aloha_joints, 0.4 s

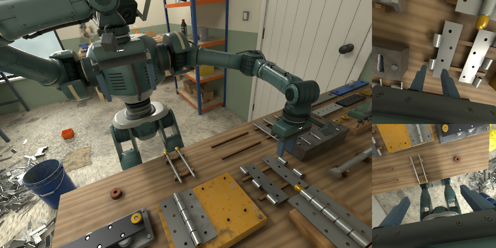R joints 124 23 -89 102 -56 97 -98, 351 -38 330, 0 0 -100, 0 -100 0, 110. L joints 76 50 -75 72 80 -91 20, 545 372 75, 0 1 -100, -1 -100 -1, 32. Torso joints 401. Base. Camera 820 -66 509, -77 28 -57, 41 91 -10
[1.324, 0.881, -1.304, 1.257, 1.393, -1.595, 0.344, 0.29, 2.170, 0.395, -1.552, 1.784, -0.975, 1.686, -1.710, 1.00, 0.401, 0.000, 0.000, 0.000]

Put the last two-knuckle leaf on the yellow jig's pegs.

[1.340, 0.887, -1.349, 1.251, 1.411, -1.567, 0.339, 0.29, 2.169, 0.394, -1.553, 1.784, -0.976, 1.685, -1.710, 1.00, 0.402, 0.000, 0.000, 0.000]
